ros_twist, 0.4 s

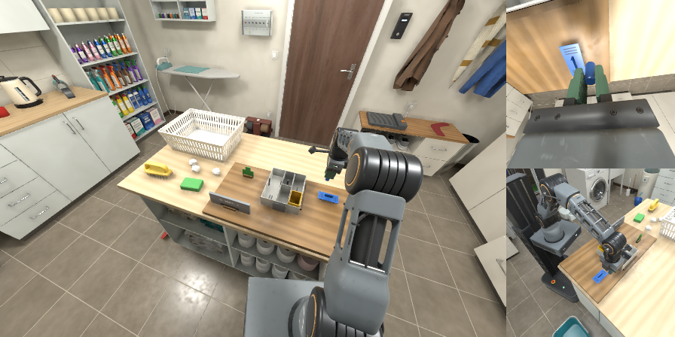R 572 -134 136, 0 -1 -100, 96 -29 0, 17. Base. Camera 22 172 675, 72 4 -69, 6 -100 0

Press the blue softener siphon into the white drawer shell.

twist: {linear: {x: 0.035, y: 0.240, z: 0.001}, angular: {x: 0.00, y: 0.00, z: 0.00}}
gripper: {position: 0.000}
cmd_vel: {linear: {x: 0.000, y: 0.000}, angular: {z: 0.000}}
